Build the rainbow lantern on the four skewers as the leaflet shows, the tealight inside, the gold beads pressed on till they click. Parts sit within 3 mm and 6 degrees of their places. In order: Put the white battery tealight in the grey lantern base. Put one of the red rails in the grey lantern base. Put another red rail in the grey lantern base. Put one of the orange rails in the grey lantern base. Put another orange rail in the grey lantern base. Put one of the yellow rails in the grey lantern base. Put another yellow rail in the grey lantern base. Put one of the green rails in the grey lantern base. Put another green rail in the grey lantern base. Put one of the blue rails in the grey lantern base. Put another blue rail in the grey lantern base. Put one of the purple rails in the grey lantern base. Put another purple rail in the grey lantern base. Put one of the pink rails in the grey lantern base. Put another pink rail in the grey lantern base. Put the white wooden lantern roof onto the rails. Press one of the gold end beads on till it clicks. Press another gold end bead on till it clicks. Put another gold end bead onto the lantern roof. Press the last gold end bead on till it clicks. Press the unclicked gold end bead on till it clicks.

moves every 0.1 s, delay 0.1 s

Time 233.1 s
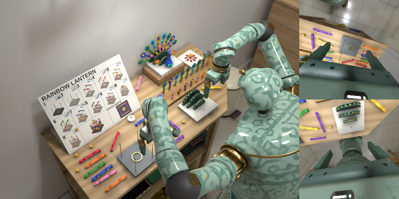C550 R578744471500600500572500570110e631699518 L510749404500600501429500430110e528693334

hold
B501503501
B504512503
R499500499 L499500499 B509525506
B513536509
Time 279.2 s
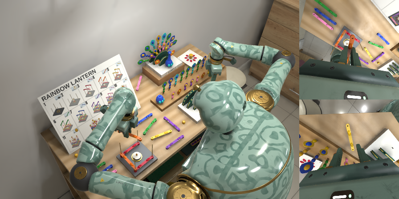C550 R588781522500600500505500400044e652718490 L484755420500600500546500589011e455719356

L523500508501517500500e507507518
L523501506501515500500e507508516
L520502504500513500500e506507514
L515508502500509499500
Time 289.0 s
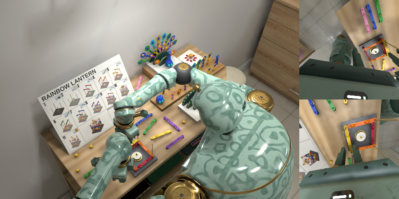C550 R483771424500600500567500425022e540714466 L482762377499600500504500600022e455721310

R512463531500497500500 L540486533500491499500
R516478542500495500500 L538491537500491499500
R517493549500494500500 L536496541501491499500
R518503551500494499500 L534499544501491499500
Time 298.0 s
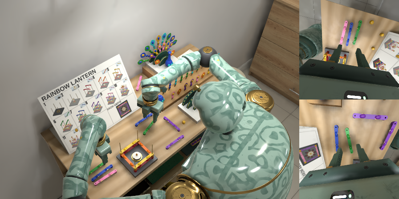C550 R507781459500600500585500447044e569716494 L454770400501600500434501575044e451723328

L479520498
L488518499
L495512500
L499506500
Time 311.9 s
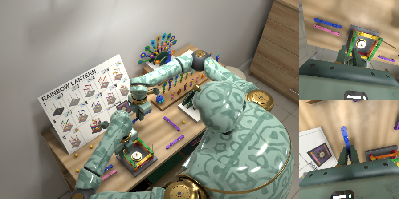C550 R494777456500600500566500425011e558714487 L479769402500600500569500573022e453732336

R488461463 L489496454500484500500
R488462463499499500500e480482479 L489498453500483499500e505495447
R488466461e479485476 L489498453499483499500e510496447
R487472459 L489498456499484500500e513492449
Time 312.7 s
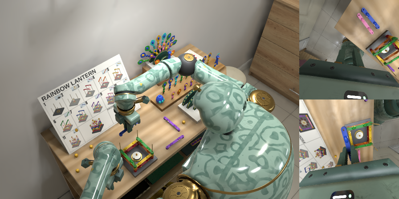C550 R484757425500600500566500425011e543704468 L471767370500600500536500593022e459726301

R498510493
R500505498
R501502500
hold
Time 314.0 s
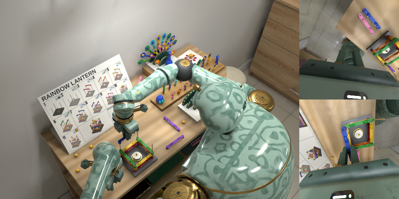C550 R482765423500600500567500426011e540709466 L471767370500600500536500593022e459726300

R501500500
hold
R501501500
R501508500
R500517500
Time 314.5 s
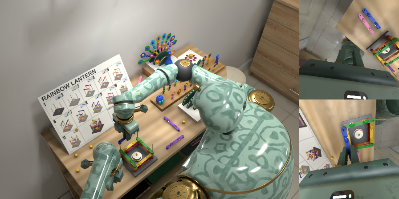C550 R483766423500600500567500426011e540709466 L471767370500600500536500593022e459726300

R500525500
R500529500
R501522499
R501512499500500500511
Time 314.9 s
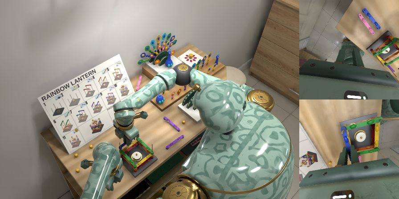C550 R483777423500600500567499426011e540715466 L471767370500600500536500593022e459726300

R500505500
R500501500
hold
hold
hold
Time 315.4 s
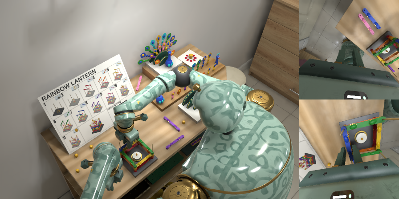C550 R483779423500600499567499426022e539717466 L471767370500600500536500593022e459726300

R501484500 L498501505500495500500
R503469501500499501500 L496503510500489500522
R509460506500493500500 L495504513500485500500
R515458511500487500522e512474514 L493504516500483501500
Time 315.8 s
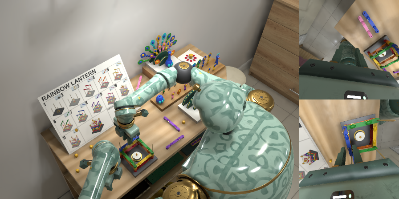C550 R483771423500600500568500427022e540713467 L469768373500600500526500597044e458726302

R519465514500484500500e515478517 L492504517500482501500
R521477516500482500500e517484519 L493504517500482500500
R522488516500481500500e517490519 L493505517500481500500
R522496516501481500500e518495519 L492505517501481500500
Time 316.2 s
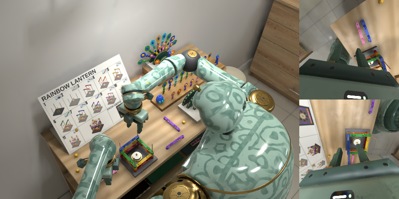C550 R492757429499600499585500447044e547703474 L466770380500600500498500600044e456728309

R522499516501481499500 L492504517501482500500
R522501516500481499500 L493504517500482501500
R522504516500482500500 L493505517500482501500
R522508516500482500500 L492505517500482500500
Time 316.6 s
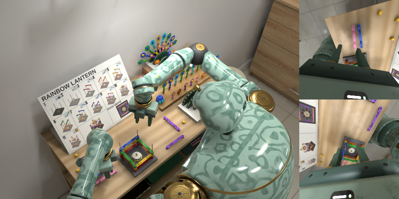C550 R501758436500600500596500473044e555702482 L462773388500600500470500595044e454728316

R522510516500481499500 L493505516500482500500
R521511516500482499500 L493504516501483501500
R521512516500482500500 L493504515501484501500
R522513516501482500500 L494505513500486500500
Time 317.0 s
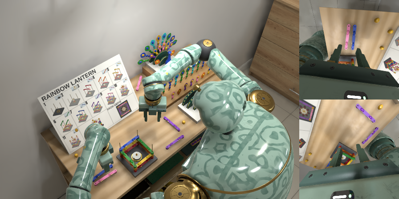C550 R511762444500600500600500501044e564703490 L459775395500600500445500584044e453729323

R522513516501481500500 L496509509500490500500
R522512516500481500500 L498513506500494500500
R522512516500482500500 L500510503501497500500
R521512516501482500500 L500505501
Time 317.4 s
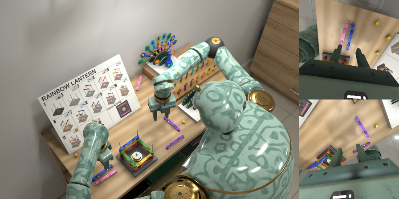C550 R522769452499600500594501533044e577705497 L457780399500600500434500575044e453731327

R522512516501482499500 L500502499
R521512515500482499500
R519512514500484500500
R516512512500486500500
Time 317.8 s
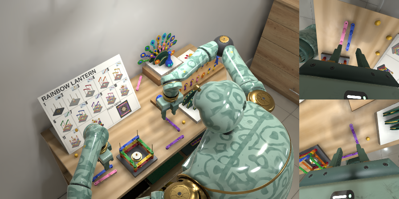C550 R530774457500600500583500555044e585706500 L457781399500600500434500575044e453731327

R512513509501490500500
R508515506501494500500
R505512503500497499500
R502506500
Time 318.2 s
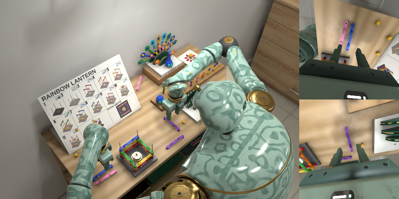C550 R535780461500600500575500566044e591709502 L457781399500600500434500575044e453732327

hold
hold
hold
L502518500500499500473
L502534501
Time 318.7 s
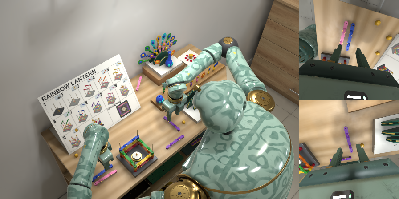C550 R535781461500600500575500566044e591709502 L457781399500600500434500575044e453731327

R500500500 L502534500
L501524499
L501514499
L500507500
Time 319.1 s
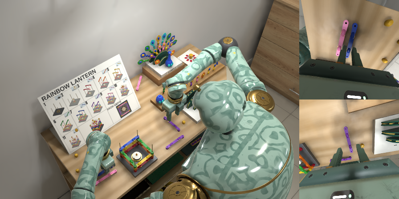C550 R535781461500600500575500566044e591709502 L458794399500600500433500575017e454739327

hold
hold
L501499500500500500483
hold
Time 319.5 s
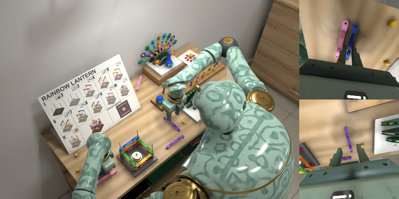C550 R535781461500600500575500566044e591709502 L458796399500600500433500575017e455740327

hold
hold
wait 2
L500484500
L502467500
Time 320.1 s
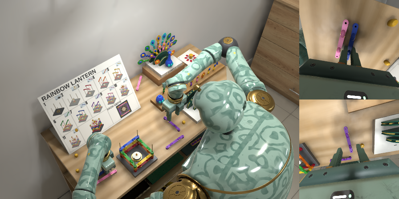C550 R535781461500600500575500566044e591709502 L458795399500600500433500575011e455740327

L509457501
L517452502
L526453505499500500500
L533458507
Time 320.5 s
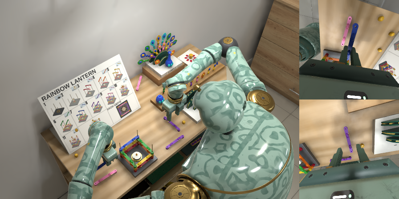C550 R535781461500600500575500566044e591709502 L463776401500600501433499575011e452730328

L540464508
L545468508
L548472509e502477530
L548478509
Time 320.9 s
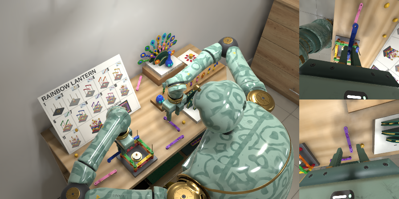C550 R535781461501600500575500566044e591709502 L480761404499600500433499575011e451717337

L546487509
L541497508
L530506506
L519512503
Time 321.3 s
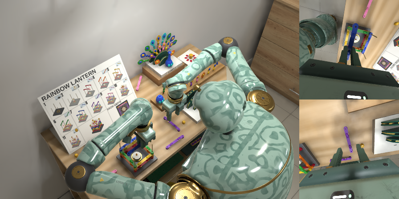C550 R535781461500600500575500566044e591709502 L499757408499600500433500575011e454709351

L510511501
L503506500
hold
hold
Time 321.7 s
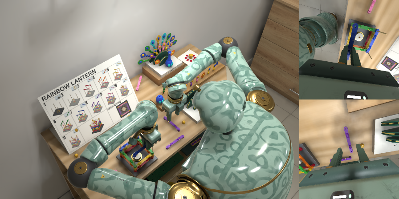C550 R535781461500600500575500566044e591709502 L502761409500600500433500575011e455712355

hold
L502502501
L504504502
L503504502500499500500
L501503500
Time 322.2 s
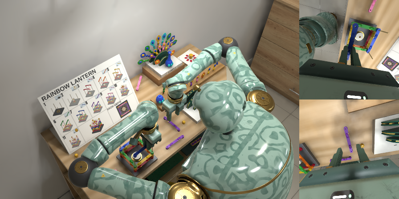C550 R535781461500600500575500566044e591709502 L503762409500600500433500575011e455712356

L501506499
L501509499
hold
L500506500
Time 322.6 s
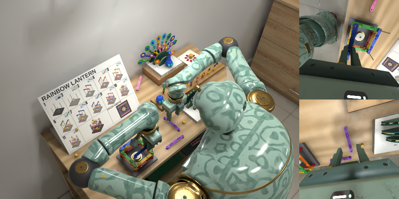C550 R535781461500600500575500566044e591709502 L504763409500600500433500574011e455714356

L500506500
hold
L500504499
L500498499
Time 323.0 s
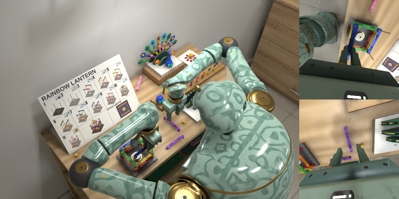C550 R535781461500600500575500566044e591709502 L503763409500600500433500574011e455714356

L500492500
L500490500
L501494499
hold
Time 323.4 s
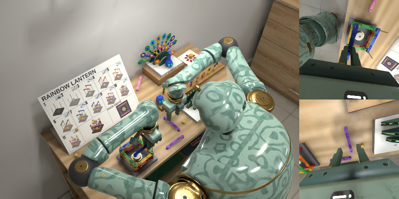C550 R535781461500600500575500566044e591709502 L503761409500600500433500574011e455712356

L500499500
hold
hold
hold
L499502498
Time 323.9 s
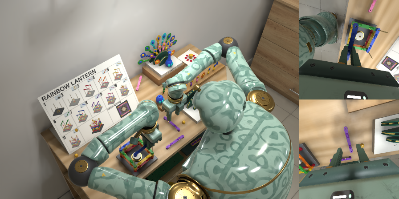C550 R535781461500600500575500566044e591709502 L503761409500600500433500574011e455711356

L498504498
L498508498
L499510499e499513499
L500507500
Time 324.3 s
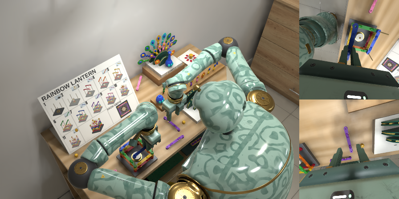C550 R535781461500600500575500566044e591709502 L503763409500600500433500574011e455713355

hold
L501500499
hold
R500503499500500501482 L501501499
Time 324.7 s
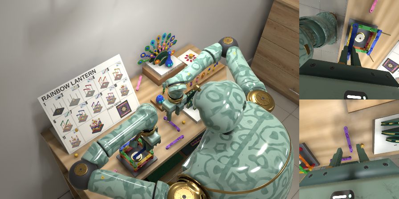C550 R535781461500600500575500566044e591709502 L503765409500600500433500574011e454716355

R502518497 L500508500
R505533496 L500517500
R503533497 L500526500
R501525499 L501530500
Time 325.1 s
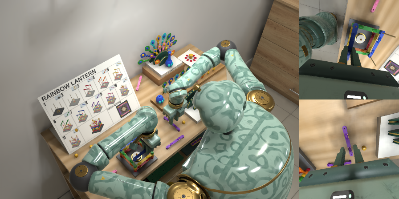C550 R536791460500600500575500566026e590714502 L503770409500600500433500574011e454719355

R501514500 L501522499
R500506500 L500512499
L500505500
hold
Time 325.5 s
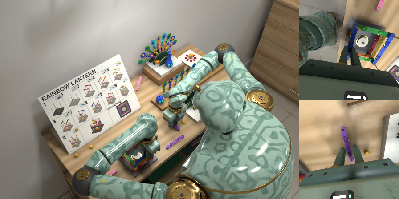C550 R536796460500600500575501566026e589718502 L503779409500600500433500574011e455726355

R501500500
R501500500501500500474 L501499499500500500511
hold
hold
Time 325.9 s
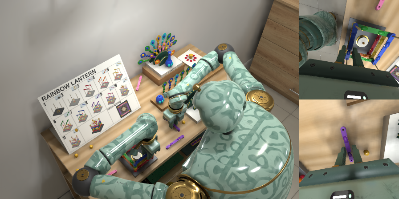C550 R536797460500600500575500566011e589718502 L503779409500600500433500574022e455727355

hold
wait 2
R498485497 L500487500
R495470493 L499473498
R487465483 L494463492500501500500e496474491
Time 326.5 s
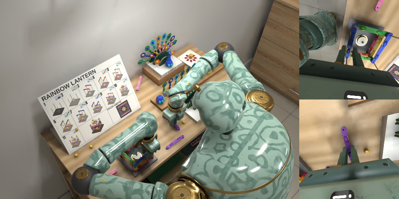C550 R535792459500600500575500566011e589717502 L502775409500600500433500574022e455725355

R479465473499500499500 L488460485500503500500
R473465467 L481465476500504500500
R472466466 L476473470500505500500
R473467465 L472486465500505500500
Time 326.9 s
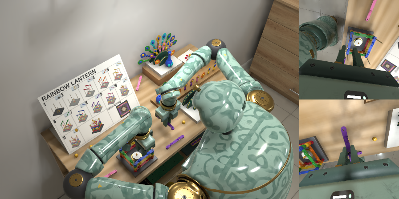C550 R525777448501600500575499566011e577709498 L496759401500600500436500577022e452713346

R473468466 L470499463499505500500
R472468466499499501500 L470509462499506500500
R473469466 L470514463499506500500
R475476469 L471517463499506501500
